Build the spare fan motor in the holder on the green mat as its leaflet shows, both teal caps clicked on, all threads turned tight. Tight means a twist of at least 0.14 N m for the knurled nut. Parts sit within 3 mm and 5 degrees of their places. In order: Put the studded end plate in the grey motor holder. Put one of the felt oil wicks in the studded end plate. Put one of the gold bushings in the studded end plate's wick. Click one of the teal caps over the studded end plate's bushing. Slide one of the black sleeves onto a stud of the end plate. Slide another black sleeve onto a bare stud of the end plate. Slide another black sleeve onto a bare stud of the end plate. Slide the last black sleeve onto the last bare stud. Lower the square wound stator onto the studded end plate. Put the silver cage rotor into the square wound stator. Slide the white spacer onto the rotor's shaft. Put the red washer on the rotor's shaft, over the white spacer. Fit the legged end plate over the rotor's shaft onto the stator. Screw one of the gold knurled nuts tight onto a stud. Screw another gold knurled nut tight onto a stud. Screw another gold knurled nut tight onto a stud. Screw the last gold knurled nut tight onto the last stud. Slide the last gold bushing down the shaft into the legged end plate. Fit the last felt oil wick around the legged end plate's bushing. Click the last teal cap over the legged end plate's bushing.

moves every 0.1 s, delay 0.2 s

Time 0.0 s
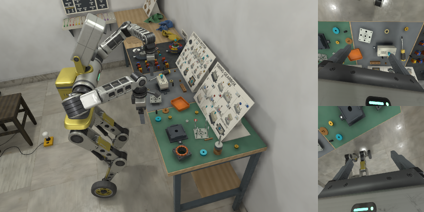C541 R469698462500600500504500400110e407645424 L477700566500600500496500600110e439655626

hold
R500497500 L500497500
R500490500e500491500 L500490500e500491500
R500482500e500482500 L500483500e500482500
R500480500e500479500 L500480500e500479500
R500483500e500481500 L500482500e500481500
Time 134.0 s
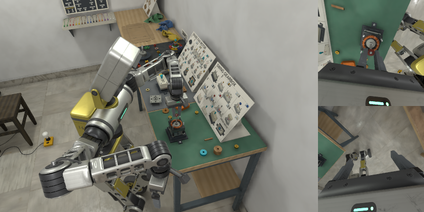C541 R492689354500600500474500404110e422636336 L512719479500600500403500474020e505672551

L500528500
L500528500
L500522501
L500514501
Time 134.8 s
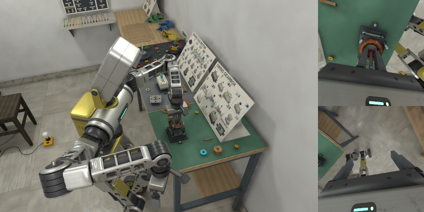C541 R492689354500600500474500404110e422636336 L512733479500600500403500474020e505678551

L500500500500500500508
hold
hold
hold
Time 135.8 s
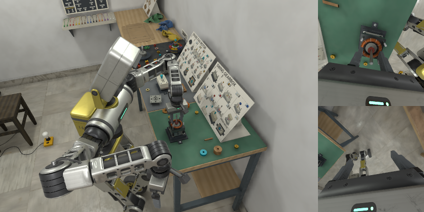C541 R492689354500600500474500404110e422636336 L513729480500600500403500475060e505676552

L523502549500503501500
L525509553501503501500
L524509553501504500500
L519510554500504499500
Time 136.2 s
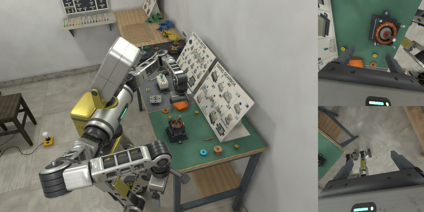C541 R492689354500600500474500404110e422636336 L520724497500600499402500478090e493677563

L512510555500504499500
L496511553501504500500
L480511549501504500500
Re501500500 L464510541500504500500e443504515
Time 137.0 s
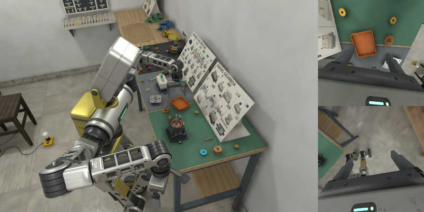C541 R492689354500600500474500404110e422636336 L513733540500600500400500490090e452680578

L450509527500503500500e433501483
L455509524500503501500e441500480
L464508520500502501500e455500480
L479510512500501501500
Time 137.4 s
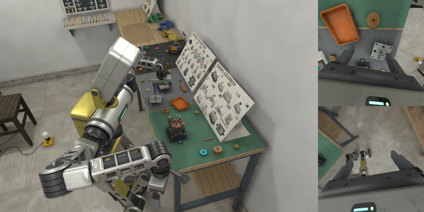C541 R492689354500600500474500404110e422636336 L491737552501600500400501496090e422681574

L493510504
L499506501
L500502500
hold
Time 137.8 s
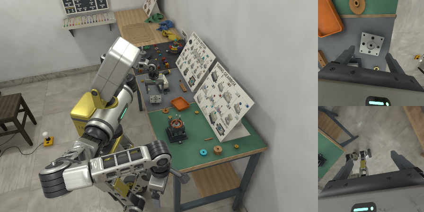C541 R492689354500600500474500404110e422636336 L480741557500600500400500498090e409681567

hold
L500508500
L500516500
L500521500e503503501
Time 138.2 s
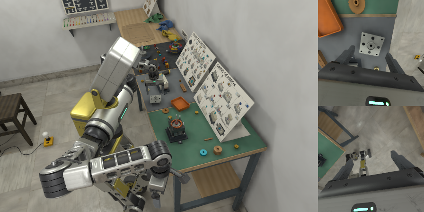C541 R492689354500600500474500404110e422636336 L480741557500600500400500498090e409681568

L500522500e502506501
L500520500
L500516500
L500512500
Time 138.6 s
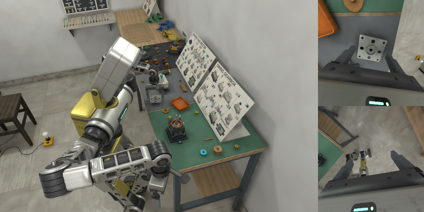C541 R492689354500600500474500404110e422636336 L480751557500600500400500498090e410682568

L500508500e502495502
L500504500
hold
hold
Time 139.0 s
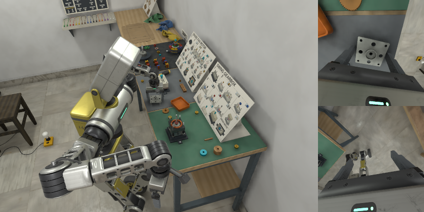C541 R492689354500600500474500404110e422636336 L480756557500600500400500498090e412682569

hold
L500500500500500500460
L500500500500500500460
L500500500500500500460
L500500500500500500490
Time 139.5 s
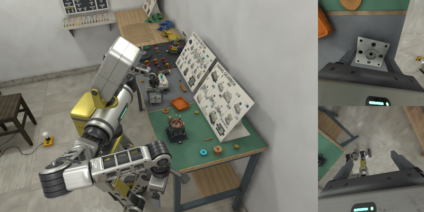C541 R492689354500600500474500404110e422636336 L480756557500600500400500498077e412681569

L500500500500500500490
L500500500500500500490
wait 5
L500490500
L502478499
L512468494500499500500
L524463488e523500512
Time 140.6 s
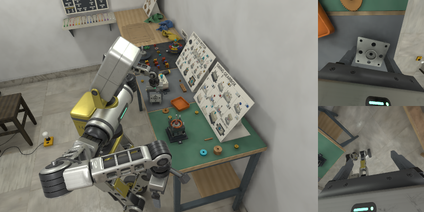C541 R492689354500600500474500404110e422636336 L480753557500600500400500498077e412681569

L538470482500498500500e542504518
L547479478500497500500e560503519
L551484476500497500500e566502515
L551484475500497499500
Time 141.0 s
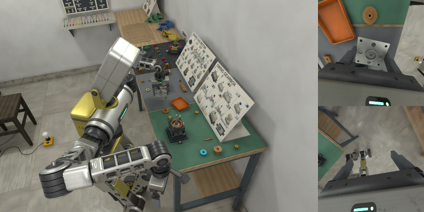C541 R492689354500600500474500404110e422636336 L493739551500600500400500495077e421680574

L550483474500497499500
L548483472500497500500
L540481466500496500500
L528479458500496499500
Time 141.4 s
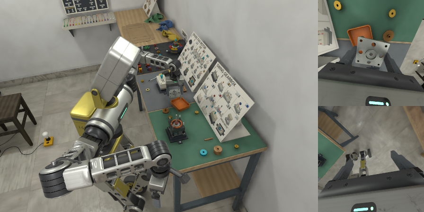C541 R492689354500600500474500404110e422635336 L516732541500600500400500490077e451680578

L507479453500496499500
L489480451500496500500
L476482452499497500500
L469483453499497500500
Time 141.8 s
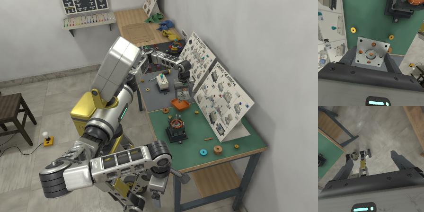C541 R492689354500600500474500404110e422635336 L524723522500600501401500484077e473678574

L467484454500497500500e528490483
L468484454500497500500e533487478
L468484454500496501500e536484473
L468485455499496501500
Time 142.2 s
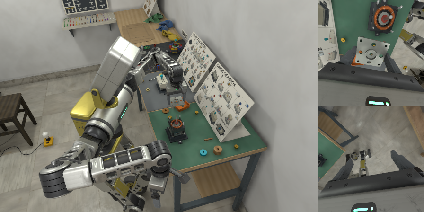C541 R492689354500600500474500404110e422635336 L512715501501600501402501480077e485675568

L471487460
L476491466499498501500
L486499480
L495506493
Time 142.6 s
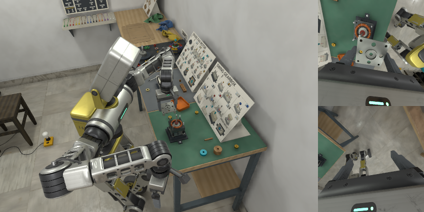C541 R492689354500600500474500404110e422636336 L499709482500600500403501475077e501668555

L499506499500500500500
hold
hold
hold
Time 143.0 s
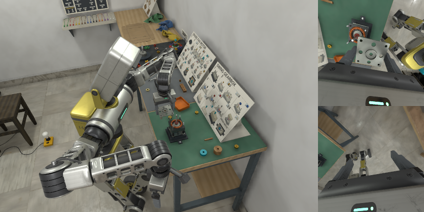C541 R492689354500600500474500404110e422636336 L497711478500600500403500474077e506667549

hold
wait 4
L508502500
L518504501
L524505502
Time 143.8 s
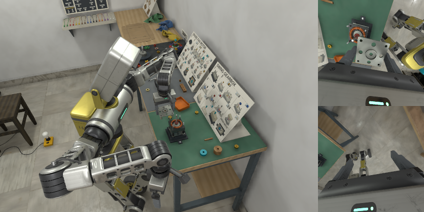C541 R492689354500600500474500404110e422636336 L497711478500600500403500474077e506666549

L526505501
L525507501
L521509501
L512510501
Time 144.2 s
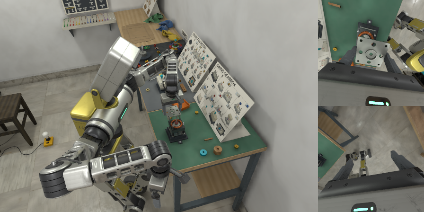C541 R492689354500600500474500404110e422636336 L508713479500600500403500474077e506669550

L504510500499500500500e498501503
L501509500
L500507500500500500500
L500506500
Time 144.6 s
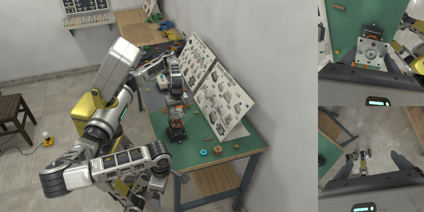C541 R492689354500600500474500404110e422636336 L512718480500600500403499474077e505671551

L500505500
hold
hold
hold
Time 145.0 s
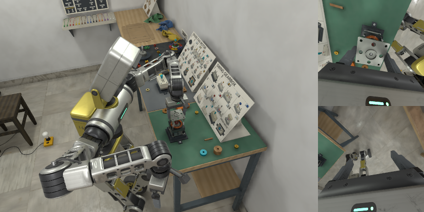C541 R492689354500600500474500404110e422636336 L512721480499600500403499474077e505672551

L500504500
L500509500
L500510500
L500508500
L500507500
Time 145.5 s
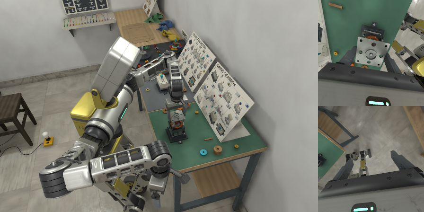C541 R492689354500600500474500404110e422636336 L512723480500600500403500474077e505673551

L500506500
L500509500
L500512500
L500514500
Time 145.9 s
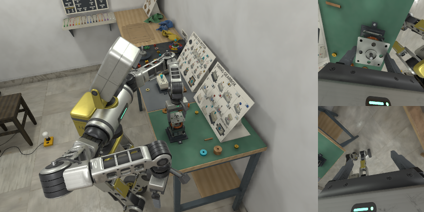C541 R492689354500600500474500404110e422636336 L512726480500600500403500474077e505675551

L500514500
L499512500
L500508500
L500504500
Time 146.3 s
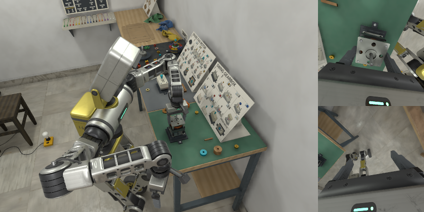C541 R492689354500600500474500404110e422636336 L512731480499600500403499474077e505677551

L500501500
hold
hold
L500500500500500500510
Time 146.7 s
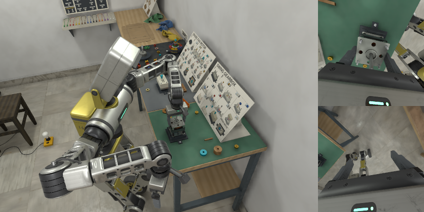C541 R492689354500600500474500404110e422636336 L512734480500600500403500474077e505678551

L500500500500500500507
hold
hold
hold
hold
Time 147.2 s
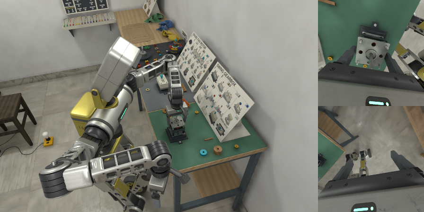C541 R492689354500600500474500404110e422636336 L512734480500600500403500474084e505678551

L500490500
L500478500
L500464500
L502454501
L513457502e499480499
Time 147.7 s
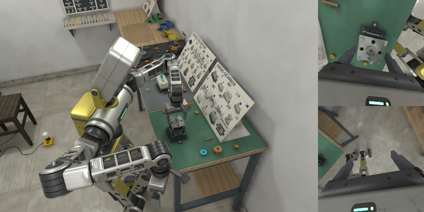C541 R492689354500600500474500404110e422636336 L512730480500600500403500474084e505677551

L526469504
L539493506
L548515507
L552526508
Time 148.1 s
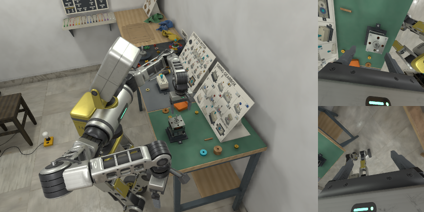C541 R492689354500600500474500404110e422636336 L520712481500600500403500474084e505669551

L551528508
L546531507
L538533506
L524530504
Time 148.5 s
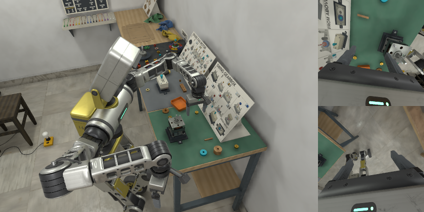C541 R492689354500600500474500404110e422636336 L542722485499600500403499474084e507674548

L511523502
L503513501
hold
hold
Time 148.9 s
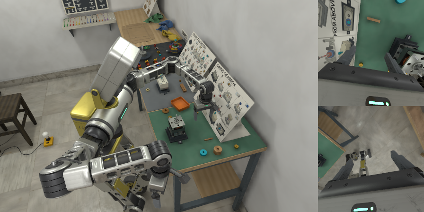C541 R492689354500600500474500404110e422636336 L551733487499600500403499474084e510679545

hold
B500500495
B500500482
L500500499 B500500464
R499500499 L500500498 B500500449
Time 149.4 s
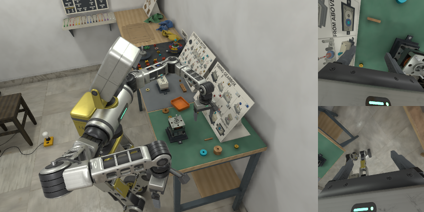C541 R492689354500600500473500404110e422636336 L551734486500600500403500475084e510679545

B500500442
R499500499 B500500443
B500500451
B500500465
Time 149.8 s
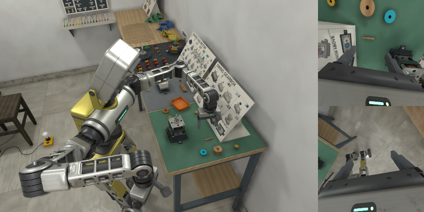C541 R477689345500600500460500408110e405636337 L554734467500600500401500488084e522679532

R501500501 B500500484
L500500502
hold
L500500500
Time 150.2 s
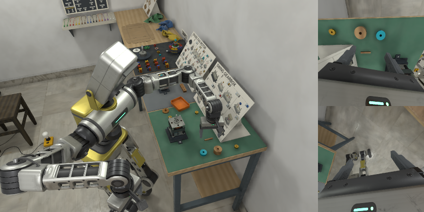C541 R464689339500600500450500413110e392636340 L555734452500600500400500499084e530679520

hold
hold
hold
L508500494500495500500
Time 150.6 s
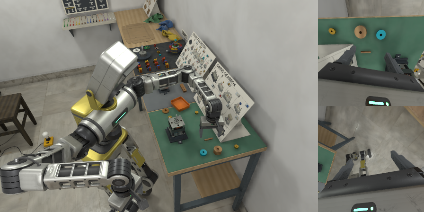C541 R465689339500600500450500413110e393636340 L555734453500600500400500499084e530679520

L518499487500490500500
L532498483500483500500
L544498485500477500500
L552498494500474499500
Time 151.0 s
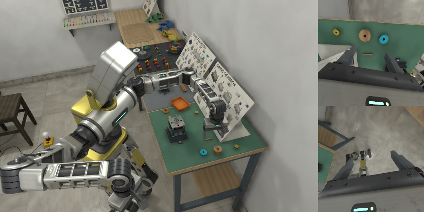C541 R465689339500600500450500413110e393636340 L561734449499600500401499488084e531679517

L556498503500474499500
L552502508500477499500
L544508509500481499500
L529517507500487499500
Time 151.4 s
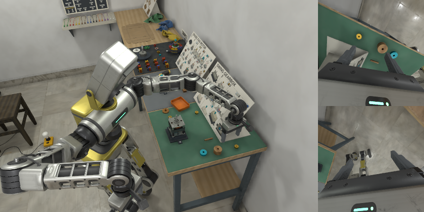C541 R465689339500600500450500413110e393636340 L584733448499600500412499452084e534679502

L514526504
L505524502500499499500
L501516500
L500508500
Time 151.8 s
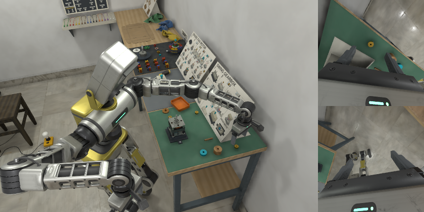C541 R465689339500600500450500413110e393636340 L594742451499600500421499439084e534682491

hold
hold
L500500500500500500460
L500500500500500500460
L500500500500500500464
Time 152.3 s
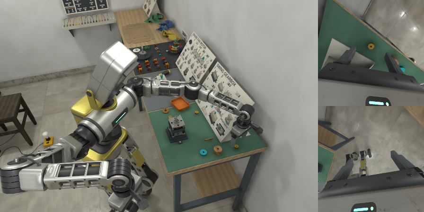C541 R465689339500600500450500413110e393636340 L594745451500600500421500439084e534684491

hold
hold
hold
L500510500
L500519500500500499500
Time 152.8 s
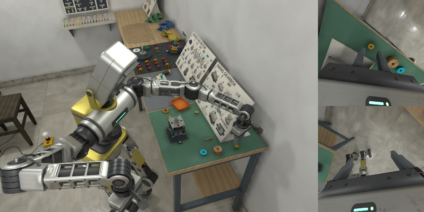C541 R465689339500600500450500413110e393636340 L594745451500600500421500439034e534684491

L500523499
L500522500
L500517500
L501510499
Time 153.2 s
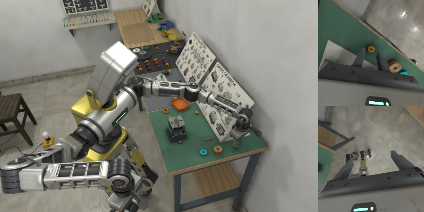C541 R465689339500600500450500413110e393636340 L594751451500600500421500439034e534688490

L500505499
hold
hold
L500500501500500500466
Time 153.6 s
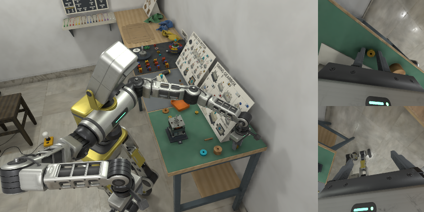C541 R465689339500600500450500413110e393636340 L594757451500600500421500439034e533690488

hold
hold
hold
hold
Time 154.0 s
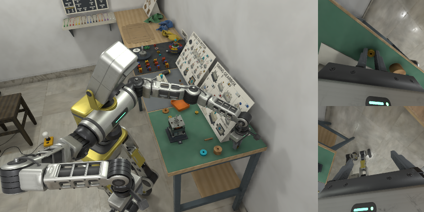C541 R465689339500600500450500413110e393636340 L594757451500600500421500439021e533690489

hold
L500488500
L500475500
L500459499
L497448498500499500500
L484451494500494500500
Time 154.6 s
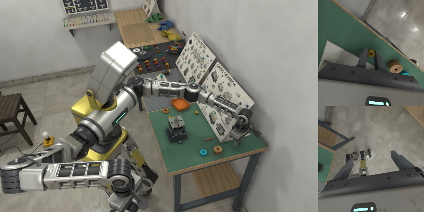C541 R465689339500600500450500413110e393636340 L594749451501600500421500439021e534688490

L468463488500488501500
L454481482500484501500
L446497478500481501500
L443504478500480501500e499500513
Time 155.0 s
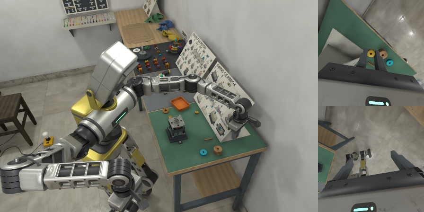C541 R465689339500600500450500413110e393636340 L587731448501600500427501432021e534678498

L446505479500481501500e500500505
L458504484500485501500e500500500
L472503489500490501500
L486502494
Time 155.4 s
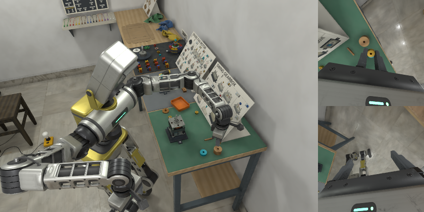C541 R465689339500600500450500413110e393636340 L561731437501600500452501413021e534678504

hold
hold
hold
B500500504
B500500514
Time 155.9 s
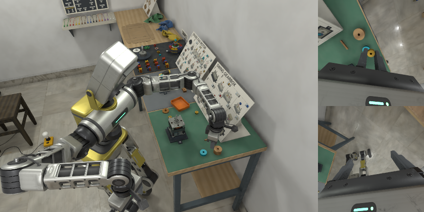C541 R465689339500600500450500413110e393636340 L556732435500600500457500410021e534678504

B500500527
R501500501 L501500501500499500500 B500500541
L500500502 B500500553
B500500562
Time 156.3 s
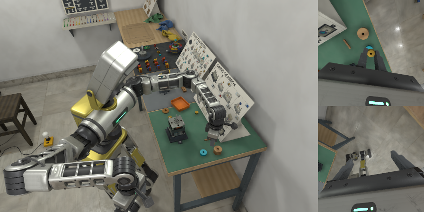C541 R470689341500600500454500411110e398636339 L557732441500600500461500408021e531678508

R501500500 L500500501 B500500568
R501500500 B500500571
B500500570
B500500567
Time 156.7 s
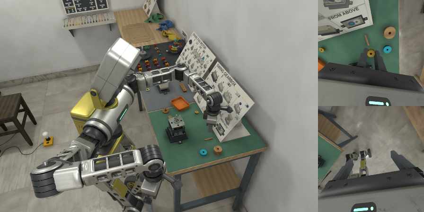C541 R490689352500600500471500404110e419636336 L557732466500600500479500402021e519678528

B500500561
B500500552
B500500541
R499500499 L500500499 B500500527
